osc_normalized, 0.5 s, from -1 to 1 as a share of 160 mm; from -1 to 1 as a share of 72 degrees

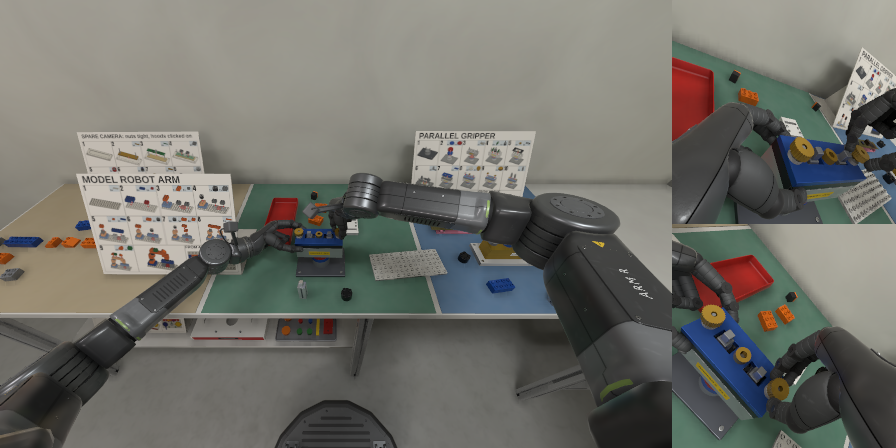R 527 -8 992, 0 -1 -100, 96 29 0, 18, tips 15 28 124, 25 60 126, 7 62 125, -10 40 65, -21 39 59. L 527 104 954, -1 -94 -34, -100 1 0, 53, tips 15 -13 124, 24 -81 125, 6 -81 125, -10 -42 56, -22 -42 51. Base. Head 0 45. Camera 75 0 1471, 71 0 -71, 0 -100 0

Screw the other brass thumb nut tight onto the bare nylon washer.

[0.001, 0.002, -0.002, -0.004, -0.001, -0.721, 0.95, 0.005, 0.018, -0.006, -0.002, -0.015, -0.006, 0.001, -0.004, -0.001, 0.000, -0.003, -0.016, 0.003, 0.000, -0.023, 0.000, 0.005, 0.000, 0.000, 0.000, 0.000, 0.21, 0.000, 0.000, 0.000, 0.000, 0.000, 0.000, 0.000, 0.000, 0.000, 0.000, 0.000, 0.000, 0.000, 0.000, 0.000, 0.000, 0.000, 0.000, 0.000, 0.000]
